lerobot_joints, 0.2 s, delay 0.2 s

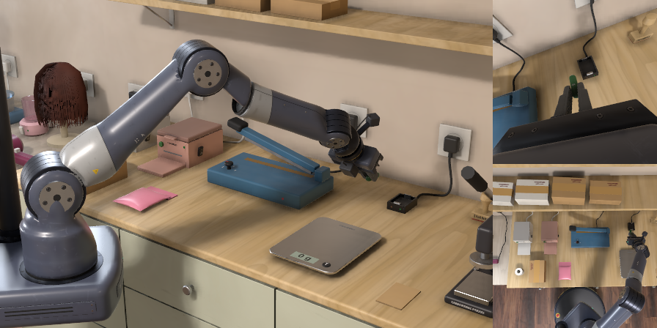R joints -13 61 53 -138 -32 -59, 759 242 107, 52 48 -71, 68 -74 -1, 13. Torso joints 532. Camera 267 -1417 823, 11 92 -37, 99 -12 -1
{"j1.pos": -13.0, "j2.pos": 60.8, "j3.pos": 53.2, "j4.pos": -138.3, "j5.pos": -32.0, "j6.pos": -58.8, "grip.pos": 12, "t1.pos": 531.8}

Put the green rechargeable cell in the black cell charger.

{"j1.pos": -11.2, "j2.pos": 75.6, "j3.pos": 31.7, "j4.pos": -140.3, "j5.pos": -39.1, "j6.pos": -58.4, "grip.pos": 0, "t1.pos": 531.9}
